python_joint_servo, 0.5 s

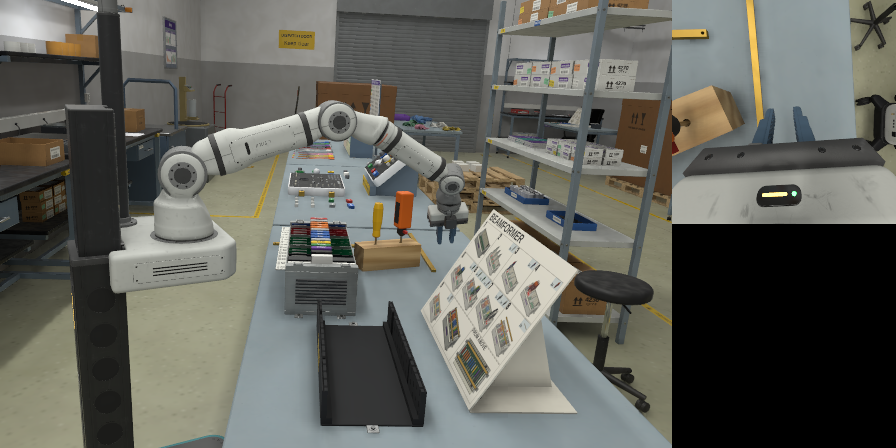R joints 14 65 55 30 52 82, 822 -97 86, 29 33 -90, 90 -42 13, 26. Torso joints 594. Base. Camera -250 -1379 549, 46 85 -26, 88 -46 5
arm.servo_j([0.240, 1.137, 0.954, 0.521, 0.903, 1.436])
arm.gripper.move(0.026)
torso.move(0.594)
base.move(0.000, 0.000, 0.000)

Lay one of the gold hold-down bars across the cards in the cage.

arm.servo_j([0.077, 1.267, 0.716, 0.459, 0.925, 1.661])
